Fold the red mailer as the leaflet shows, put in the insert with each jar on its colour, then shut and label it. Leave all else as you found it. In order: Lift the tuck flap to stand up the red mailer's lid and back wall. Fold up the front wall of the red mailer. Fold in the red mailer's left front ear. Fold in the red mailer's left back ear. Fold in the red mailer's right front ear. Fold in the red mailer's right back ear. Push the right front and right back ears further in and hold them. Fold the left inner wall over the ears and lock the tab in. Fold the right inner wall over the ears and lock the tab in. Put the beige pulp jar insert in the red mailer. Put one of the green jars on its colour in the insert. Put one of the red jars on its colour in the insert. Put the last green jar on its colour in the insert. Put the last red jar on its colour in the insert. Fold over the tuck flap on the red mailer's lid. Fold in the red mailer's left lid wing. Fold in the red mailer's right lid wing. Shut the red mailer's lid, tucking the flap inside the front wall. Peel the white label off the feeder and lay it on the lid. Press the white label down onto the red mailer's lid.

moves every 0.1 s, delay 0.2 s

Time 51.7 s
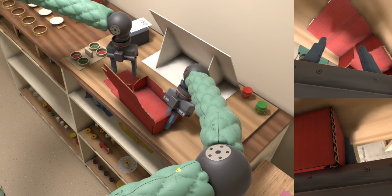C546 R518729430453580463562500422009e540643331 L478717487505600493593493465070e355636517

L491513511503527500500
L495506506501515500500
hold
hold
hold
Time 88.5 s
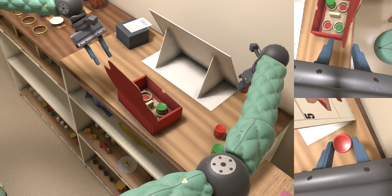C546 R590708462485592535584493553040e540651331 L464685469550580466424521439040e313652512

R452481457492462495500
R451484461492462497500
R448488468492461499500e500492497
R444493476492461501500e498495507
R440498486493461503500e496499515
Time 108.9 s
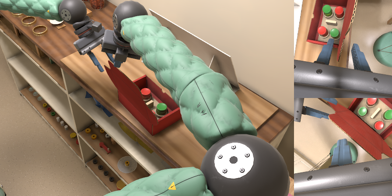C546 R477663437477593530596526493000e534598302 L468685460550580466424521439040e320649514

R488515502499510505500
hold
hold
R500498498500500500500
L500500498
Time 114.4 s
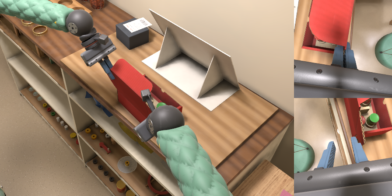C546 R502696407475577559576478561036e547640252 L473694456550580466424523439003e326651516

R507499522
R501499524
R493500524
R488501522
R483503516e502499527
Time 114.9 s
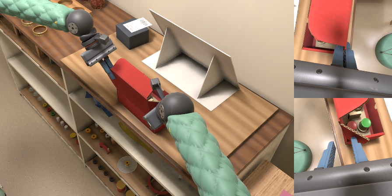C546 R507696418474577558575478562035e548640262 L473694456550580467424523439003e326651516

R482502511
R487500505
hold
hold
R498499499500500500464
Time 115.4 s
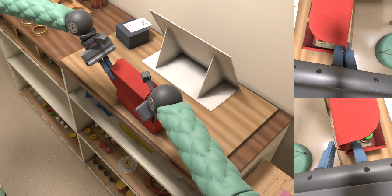C546 R501697425474577558575478562036e549638272 L473694456550580466424522439003e326651516

hold
hold
R499499498500499500500
hold
hold
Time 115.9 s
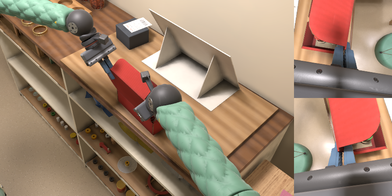C546 R500697425475577558576478562006e549638273 L473694456550579466424522439003e326651516

hold
hold
L500499498500500500533
hold
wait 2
L494492502
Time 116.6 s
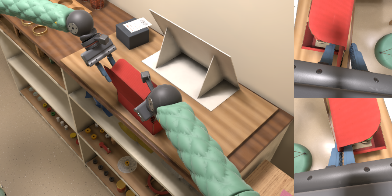C546 R500697425475577559576478562005e549638272 L473694456550580466424522439032e326651516

L485482507499500499500
L478475509498499498500
L474475508497499498500
L471484502
L468498493499500499500
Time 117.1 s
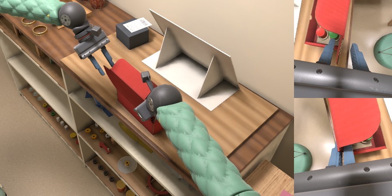C546 R500697425475577559576478562005e549638272 L467687459552578465425522438036e319651514

L475513490
L488525497
L502528505
L512521510e515499504
L517510511e520494506
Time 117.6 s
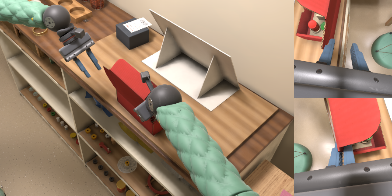C546 R500697425475577559575478562005e549638272 L456692458553577464425522438036e305655510

L520502510e525495507
L523499505
L524499499
L524500492
L522501486
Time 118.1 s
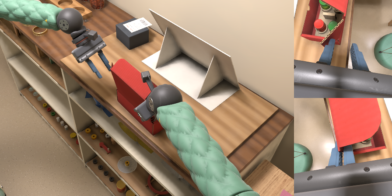C546 R500697425475577558576478562005e549638272 L465696463553577464425522438035e312654512

L518501481
L512500478
L506499481
L501499489
hold
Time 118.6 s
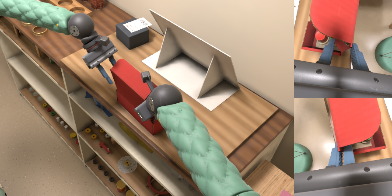C546 R500697425474577558575478562005e549638272 L475697456553577464425522438036e325652516

hold
L500498497500500500464
hold
hold
L499499498
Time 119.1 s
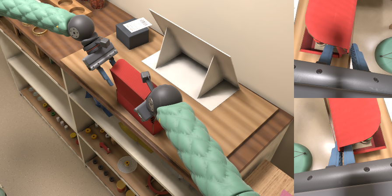C546 R500697425474577558575478562005e549638272 L475697455553577464425522437028e327652516

hold
hold
hold
hold
hold
hold
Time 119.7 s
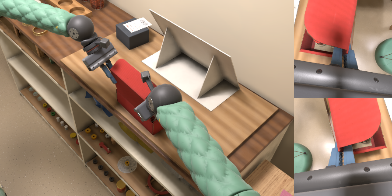C546 R500697425475577558576478562005e549638273 L475697455554576465426523437005e326652516

L500499498
hold
hold
R499499498500499500521 L500499498500502501521
hold
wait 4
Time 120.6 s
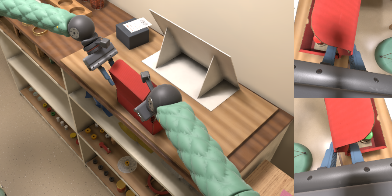C546 R500697425475577558575478562026e549638272 L475697455553577464425522437026e327652516

R500497497 L498497500500500500500
R507492488 L491491508
R514485479 L484485517
R517482474e498502472 L480482522
R516484475e497500477 L482483520
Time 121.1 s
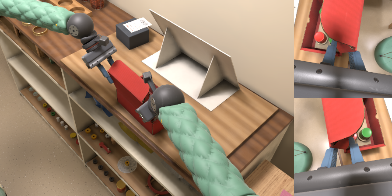C546 R502697423474577558575478562026e549638270 L474696456553577464425522438027e325652516

R510490485 L489489512
R504497495
L500500500
hold
R499498498
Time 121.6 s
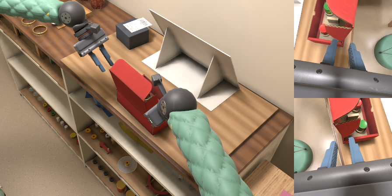C546 R508691415474577558575478562026e548637259 L467690464553577464425522438026e315653513

hold
R498497497 L499497497
L499497498
hold
R500499498
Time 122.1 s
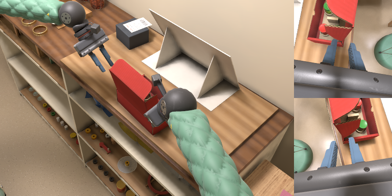C546 R508690414474577558575478562026e548637259 L467690464553577464425522438026e315653513

hold
hold
R496484501 L501499508493492503500
R493469504500501497510 L504500518485483506500
R487460510500504490500 L505501527478477508500
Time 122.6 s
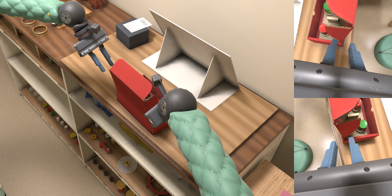C546 R508690414474577558575478562026e548637259 L467690465553577463425521437026e315653513

R481461514501506483522 L506501531475474509500
R477473518501508476500 L506501534473472511500
R476488519501509471515e486444551 L507501534472472512500
R474504520501510469500 L508502533472474512500
R472512522502511468508e487472580 L508501533471474513500
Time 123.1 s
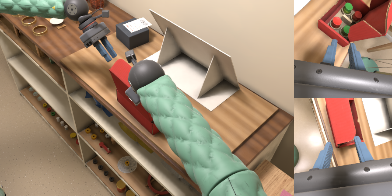C546 R499674422502580560571457555058e544618269 L470692481559568457462476411026e311655512

R475514520503510472500e489490579 L508501533471476513500e507499502
R481512515503507479500e488495566 L508501532471477513500
R489506506502504488500 L508499532470477514500
L507500531470478515500
L507500532469479515500
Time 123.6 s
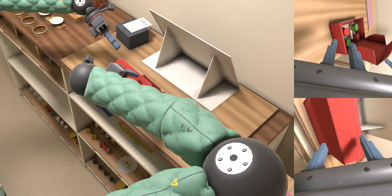C546 R487680432547565560550425542071e536602304 L474693499565557450511427432026e312655512

R500499498 L507501532469480515500
L507501534468481516500
L507501534467482516500
L507502534467483517500
L507501533468485517500
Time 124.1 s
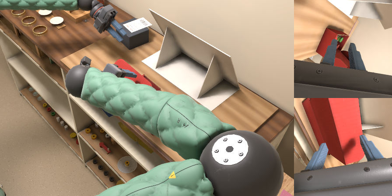C546 R487680432549564560549424541071e535602307 L477695518571544445550413494026e316656513

L507500532467486517500e526499505
L507501532466486518500e528498505
L507500533466487518500
L507501532467489518500
L507501533466490518500
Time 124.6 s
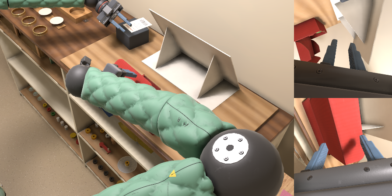C546 R487680432549564560549424541071e535601307 L481696537574531441566450556026e325656516

L507501533465490519500
L507501532466492519500
L507500533466493519500
L507501532466494519500e545505503
L507500532465495520500
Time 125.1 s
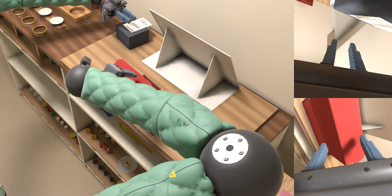C546 R487680432549564560549424542071e535601307 L484698555577517438560517578026e338658518

L507499532465496519500
L507501532465497520500
L507501532465498520500
L508500531465499519500
L506500526470500516500
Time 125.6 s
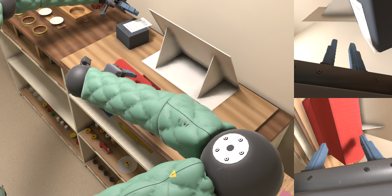C546 R487680432549564560549424542071e535601307 L488699574577504437536579549026e358661519

L504499519477501513500
L501498508487501507500
L500497499
hold
hold
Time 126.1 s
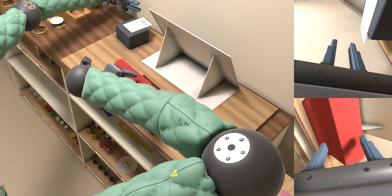C546 R487680432549564560550424542071e535601307 L490700586577494437517598512026e381670516

hold
hold
R501500499
R501501500
R501500500
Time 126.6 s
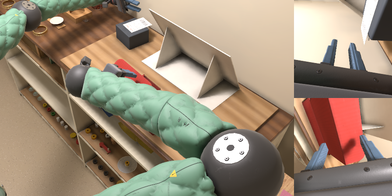C546 R487680432549564560549424542071e535601307 L491700585577494437517598512026e381670515

R500499499
hold
hold
R504504504 L498501496
R508509508499500501500 L498505496
R508508508494500506500 L498509497
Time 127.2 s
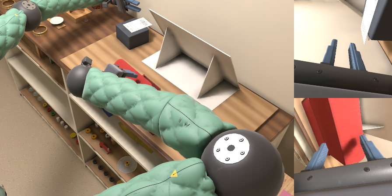C546 R487680432549564560549424542071e535602307 L490700585577494437517598512026e381670515

R506503505490501512500 L499509496500499500500
R505500503486501517500 L499509495
R505500502484500520500e503507501 L497508496
R506499504485500520500 L498509495
R508500506486500519500 L498509496
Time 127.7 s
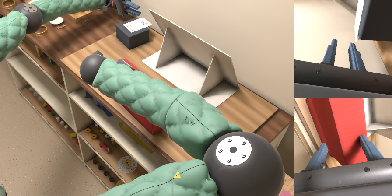C546 R491684436538578549560438551071e536604308 L490706585578494437517598512026e382673515

R511502508488500516500 L498508496
R515505511490500512500 L499506496500499500500
R518507513492500509500 L498502495
R518508514494500508500 L498498495
R519512514494500508500 L500496494
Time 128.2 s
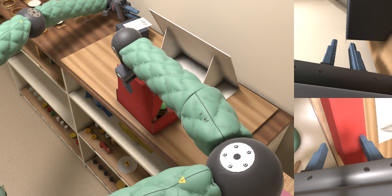C546 R497685441511596527574474562071e538611310 L490712585578494438517598512026e384677514

R518514513494500508500 L503495493
R517517512494500507500e501525523 L503496492
R515518511494500507500e500524523 L503496492
R513520510494500508500e500527523 L503496492
R511522508494500508500e499527524 L504496492
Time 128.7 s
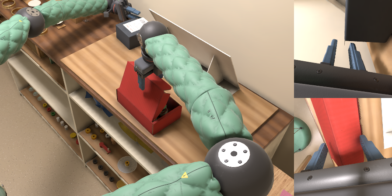C546 R505691448499599517576490564071e540621318 L491712584578494438517598512026e383677514

R510525506494500507500e499529523 L504497493
R508525505494500507490 L504498493
R504522502494500508490 L505498493
R500518499494500508490 L504497493
R499516498494500507490
